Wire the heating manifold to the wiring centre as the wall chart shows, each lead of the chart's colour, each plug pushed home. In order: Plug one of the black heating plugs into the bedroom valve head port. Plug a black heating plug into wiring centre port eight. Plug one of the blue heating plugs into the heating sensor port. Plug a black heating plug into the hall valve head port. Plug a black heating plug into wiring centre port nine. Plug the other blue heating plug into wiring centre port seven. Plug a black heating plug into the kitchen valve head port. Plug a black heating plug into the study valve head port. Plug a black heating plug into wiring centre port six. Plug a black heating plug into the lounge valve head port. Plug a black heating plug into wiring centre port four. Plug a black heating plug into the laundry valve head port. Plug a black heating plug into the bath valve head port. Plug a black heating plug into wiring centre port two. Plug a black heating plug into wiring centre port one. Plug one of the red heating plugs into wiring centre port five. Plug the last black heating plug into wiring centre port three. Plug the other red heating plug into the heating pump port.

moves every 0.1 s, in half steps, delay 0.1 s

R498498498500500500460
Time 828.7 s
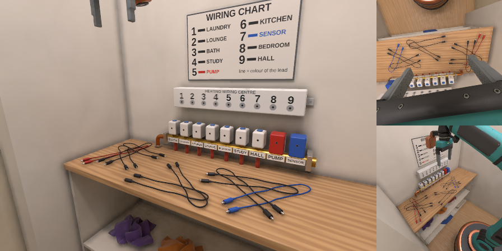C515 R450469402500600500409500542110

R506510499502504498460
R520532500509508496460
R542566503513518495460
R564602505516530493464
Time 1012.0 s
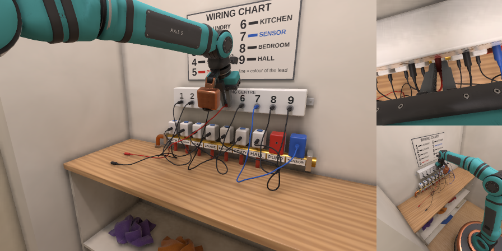C515 R537533443524588540586500449012

hold
hold
R498498500
hold
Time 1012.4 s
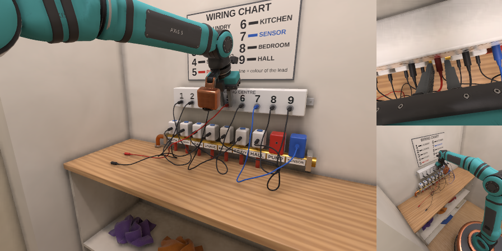C515 R537533443524588540586500449022

hold
R489478492502498498500
R475458481502496498500
R441440467500486498500
R404434460498476500500
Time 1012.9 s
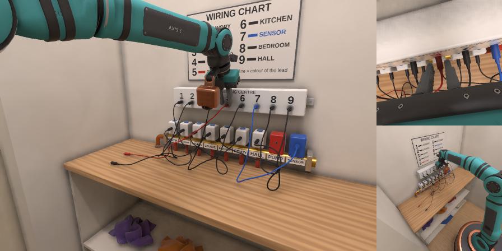C515 R535530442524588541587500450022

R365450462496462499500
R339472469494450499500
R325498476494444499500
R320514481494440499500
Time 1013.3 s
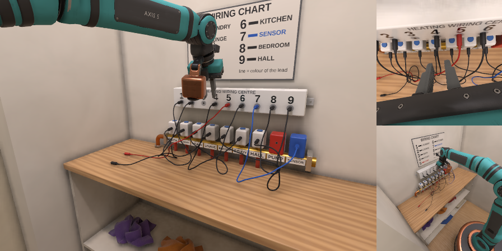C515 R519524437518589543593499464022

R317528485494438499500
R319536487492438498500
R320544490492436498500
R322552494492436498500
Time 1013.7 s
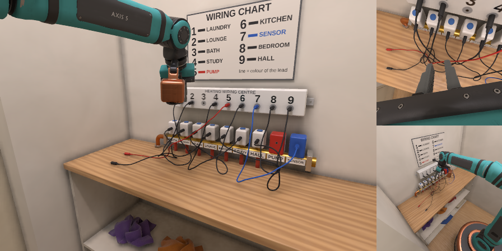C515 R493527435506590544600497494022

R325562497494436499500
R329570499495436497500
R332578502496436497500
R336584505496434497500
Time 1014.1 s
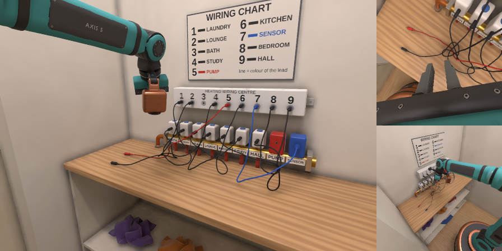C515 R464537435492591540595495530022

R341592508498430500500
R349602512500426502500
R364616517500420508500
R379628522501416513500
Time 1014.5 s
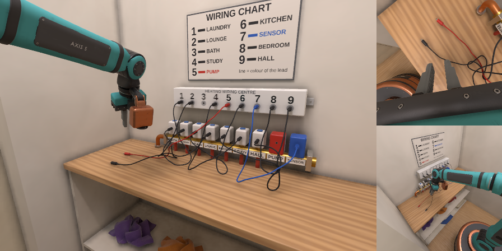C515 R440551436480592534578495562022

R408632528501420516500
R436626532501430516500
R467606532501450515500
R488580528502470511500
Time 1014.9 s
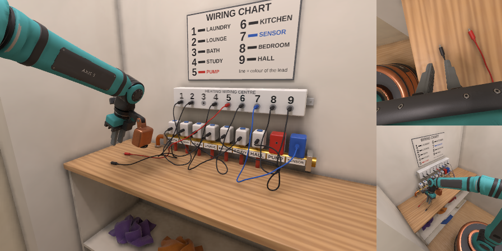C515 R427568440464590523551498586022

R498550520501486506500
hold
hold
hold
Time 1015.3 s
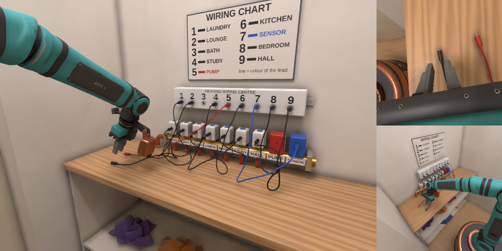C515 R426578444457588518539500592022

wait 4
R500498498
R502498498
hold
hold
hold
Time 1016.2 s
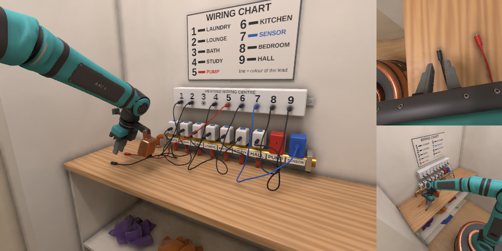C515 R426579444457588518539500592022

R485516505
R471534510
R463552513
R467556512
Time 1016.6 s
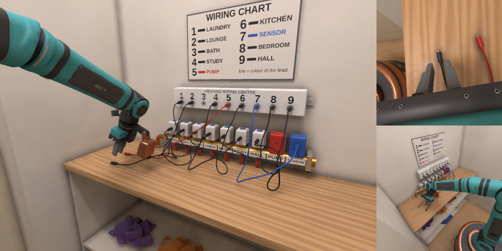C515 R424582445457588518539500592022

R478554508
R489548504
R494536501
R498524498
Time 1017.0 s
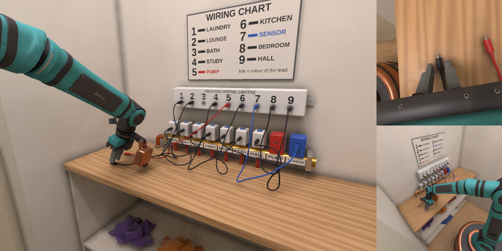C515 R421590447457588518539500592022

R498512498
hold
hold
hold
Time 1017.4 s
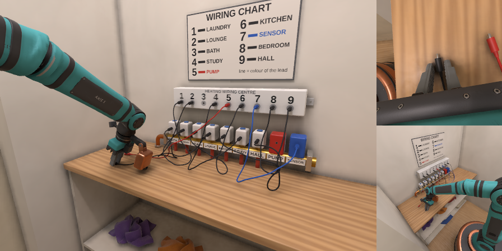C515 R420593447457588518539500592022

hold
R500498498500502500478
hold
hold
hold
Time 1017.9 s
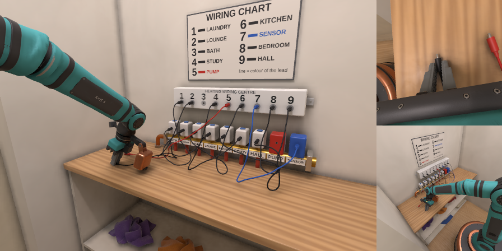C515 R420593447457588518540500592012

R499484496
R498462491500502498500
R500426482501514494500
R504388470500530490500
R520360463499550487500
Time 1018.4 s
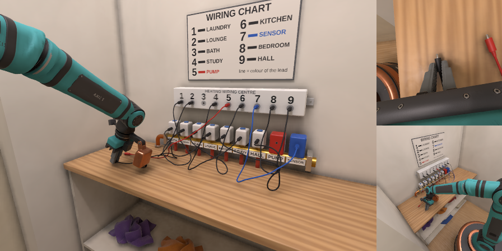C515 R420589446458589519541500591012

R543346458497568487500
R572346460496578491500
R599354465495582497500
R618364473495582505500
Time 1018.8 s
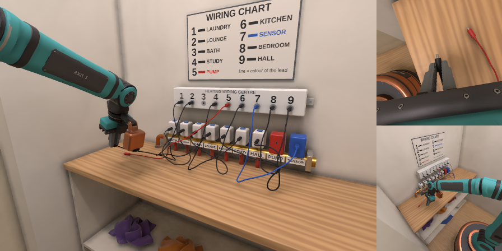C515 R425568440471591529566498575012

R633374478496580509500
R644384485497578514500
R651390490499576516500
R656400497501576516500
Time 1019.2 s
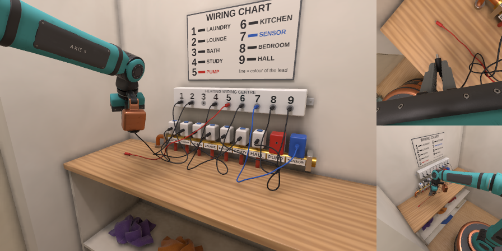C515 R444548437481591536591502541012

R661408503503576517500
R667420510505576517500
R672436519505576515500
R676456530507574516500
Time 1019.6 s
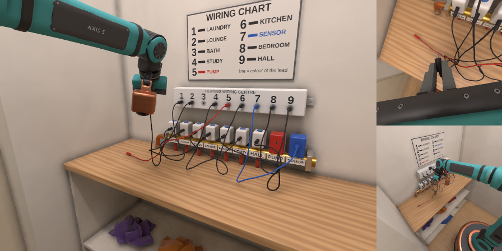C515 R467534437489590543599511503012

R675478540509572514500
R665498550510566512500
R647514561510556510500
R616522563507540506500
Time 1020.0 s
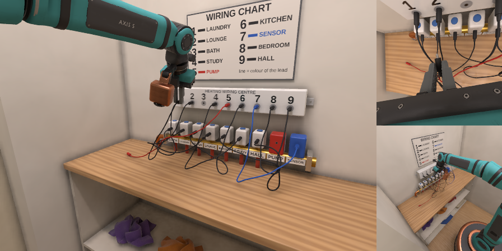C515 R493529442498587549592520467012

R584524558505526503500
R552518545
R527512528
hold
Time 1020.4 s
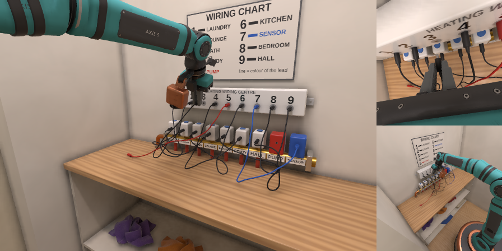C515 R509532450505586551584524451012

R501500504
hold
hold
hold
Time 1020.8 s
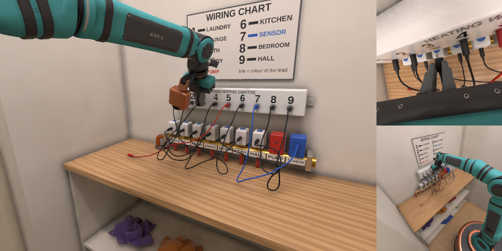C515 R511533452505586551583524451012

hold
R496496499
hold
hold
R496496499
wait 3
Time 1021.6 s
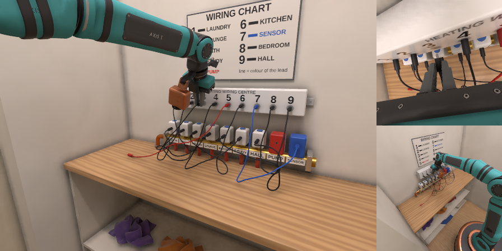C515 R510533452505586551584524451012

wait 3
R498498500
R502498502
R503496507502500498500
R506496511
R506496511
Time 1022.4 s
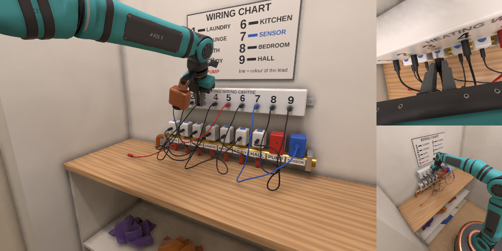C515 R511533453505586552584524451012

R505496513
R506498511
R505498513
R505498513
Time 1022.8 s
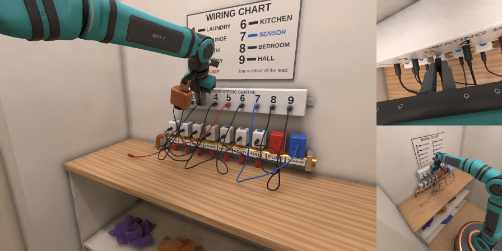C515 R512533455506585552584524451012

R507496516
R507498516
hold
hold
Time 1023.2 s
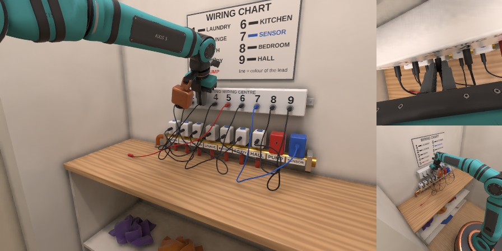C515 R513533456505586551584524451012

R499498504
R498498500
hold
hold
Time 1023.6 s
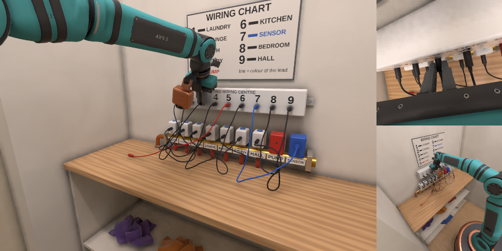C515 R513533457506585552584524451012

hold
R498496500
R498496500500500500500
hold
hold
R498496500500500500510
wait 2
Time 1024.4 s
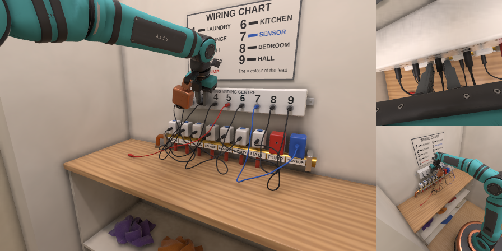C515 R513533457505586552584524451022

hold
hold
R496498497
hold
R498496498
R498496498
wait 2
R493478486
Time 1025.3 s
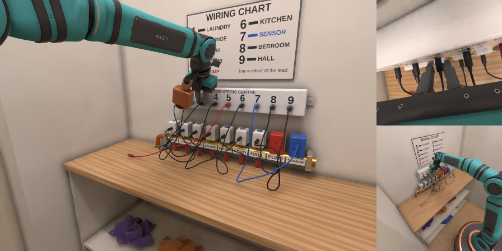C515 R513533457505586551584524451022

R485460474500498498500
R454440458499488496500
R417436448498478491500
R376452450494466489500
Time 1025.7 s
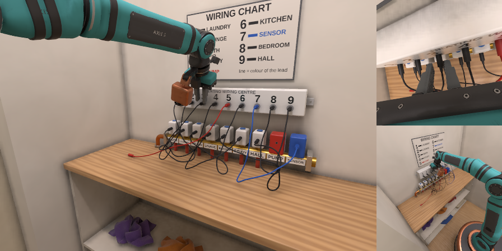C515 R512530455505585552584524451022

R346476456493458484500
R330502465491452482500
R324522474491448482500
R324538480493446482500
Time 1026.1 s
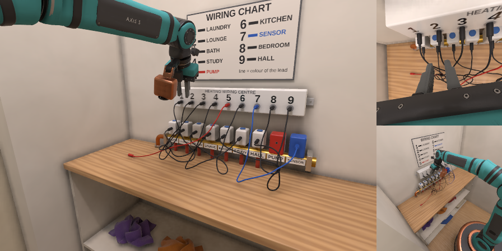C515 R495524448502587550592518465022

R328552485495446483500
R335570488498446481500
R340584494500444482500
R349598499499442484500
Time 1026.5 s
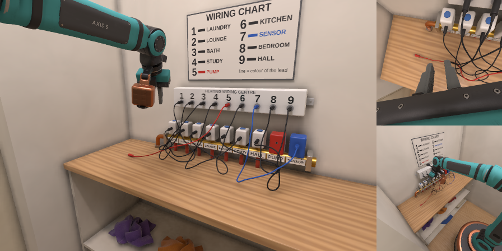C515 R466531445497588547600506495022

R358610505501440486500
R370622514502436488500
R383632521504430491500
R411638535503416496500
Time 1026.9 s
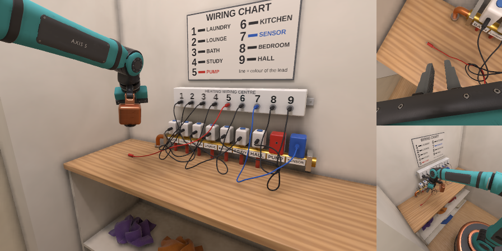C515 R444547446491589545597497525022

R441642549500406502500
R478630565496408507500
R507610573494418509500
R525576568496442509500
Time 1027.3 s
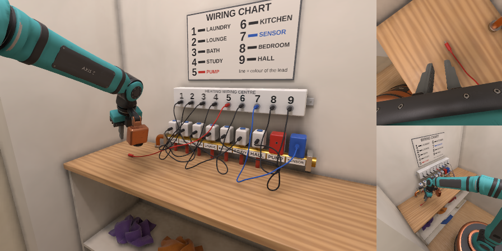C515 R433568453473589537576496565022

R527550557497464505500
R521526535
hold
R505502507
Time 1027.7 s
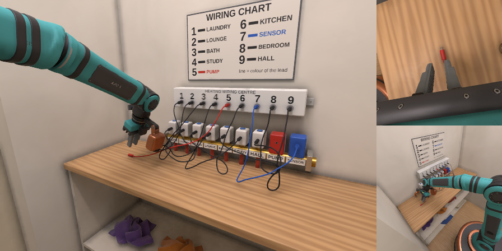C515 R436578462462588527558500582022

hold
hold
hold
hold
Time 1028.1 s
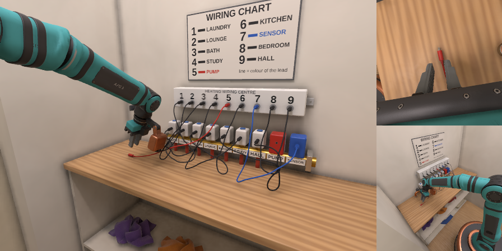C515 R437579463461588526557500583022

hold
R500498498
R502498498
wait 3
R488516510500498500500
R476534519500496500500
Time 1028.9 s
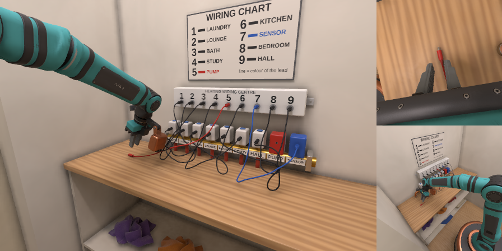C515 R437579463461588526557500582022

R468552524500494500500
R471558521
R479554512
R489546504
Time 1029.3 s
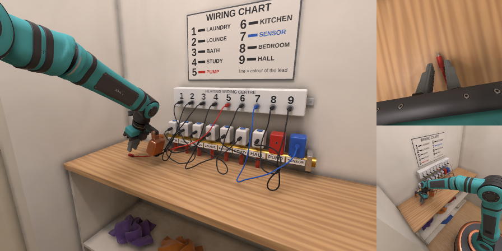C515 R433586467461588525554500584022

R494536499
R498526498
hold
hold
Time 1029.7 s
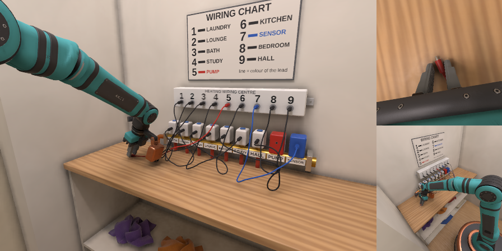C515 R432592467461588525554500584022

hold
hold
hold
hold
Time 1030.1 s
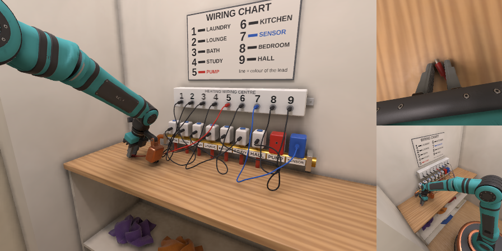C515 R432593467461588525554500584022

R507498495500508500500
R514498493500516500500
R514496493500518500500
R509496494
hold
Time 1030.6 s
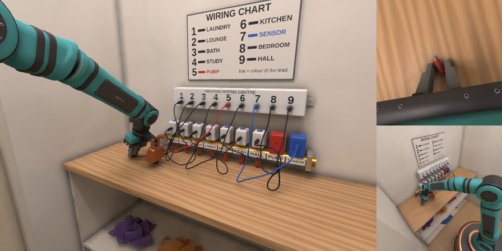C515 R434593467462588528560500580022

hold
hold
hold
hold
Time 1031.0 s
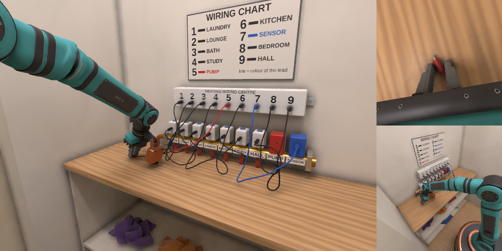C515 R434593466463588528561500579022

hold
hold
R500498498500500500478
hold
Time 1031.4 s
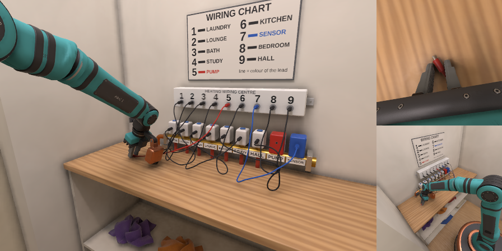C515 R434593466463588528561500579022

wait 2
R498496498
R494484489502502498500
R489464473503506496500
R485438444505520487500
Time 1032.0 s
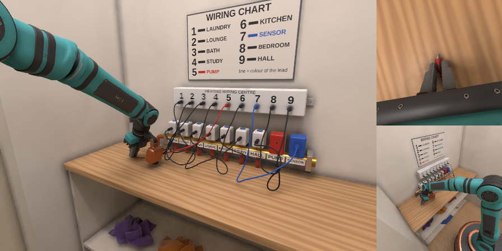C515 R434593466463588528561500579011

R482414410507534477500
R490402380507550467500
R505394358506560462500
R532396353505564464500
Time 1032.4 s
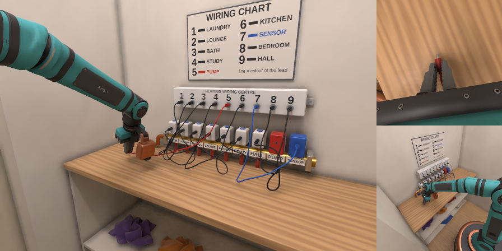C515 R432582456475590535571492570011

R562400356502562470500
R593406366502558480500
R618412375500552488500
R634418387499546496500
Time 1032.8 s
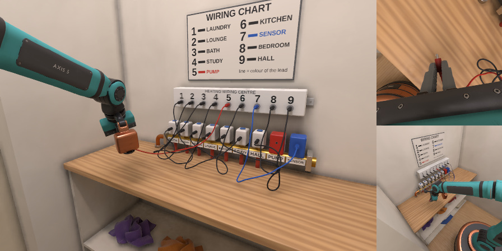C515 R438567434503591540587478544011

R646424395500542500500
R654428405499538504500
R661434413501534506500
R668436420503532507500
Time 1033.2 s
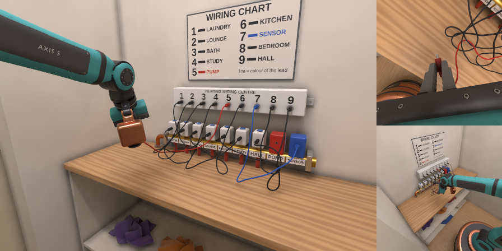C515 R459556418512591539595477523011

R671440423502532509500
R674442428504532509500
R675444432504532509500
R678448437504530509500
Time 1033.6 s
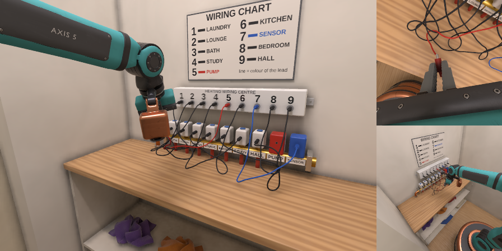C515 R483546406514591538598482507011

R682452441506530509500
R687458447506532509500
R689466453508534512500
R691480466508534510500
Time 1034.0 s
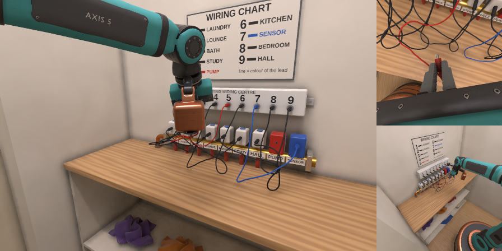C515 R510539397515591539599487491011

R690498482508536510500
R685522503509536508500
R676548526509538508500
R659572549509536506500
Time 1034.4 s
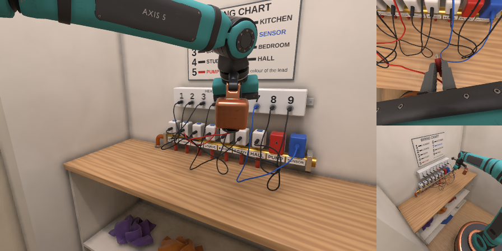C515 R535537393517590540597493475011

R643592568509534504500
R620602580508528502500
R599604584506522501500
R574592575504516501500
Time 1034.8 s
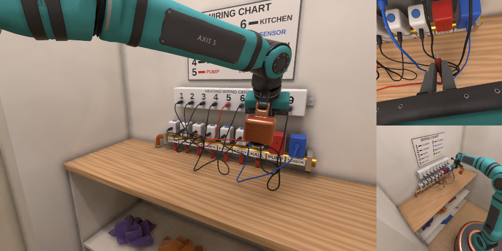C515 R562550402521589540590499456011

R551572561
R530548543
R516526524502502498500
hold
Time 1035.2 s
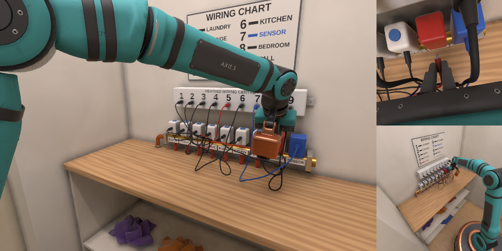C515 R572563412523589540586500450011

hold
hold
hold
hold
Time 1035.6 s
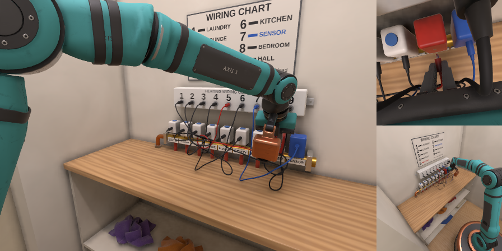C515 R573564413524588541586500449011

hold
R496498501
hold
R496496501
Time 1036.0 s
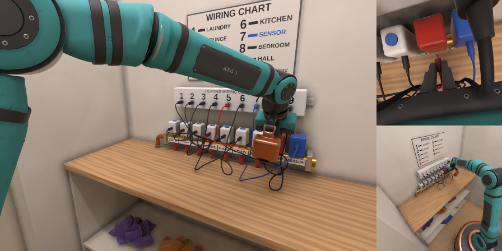C515 R573564413524588541586500449011

R496496499
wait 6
R500496502
R503496507
R506496511
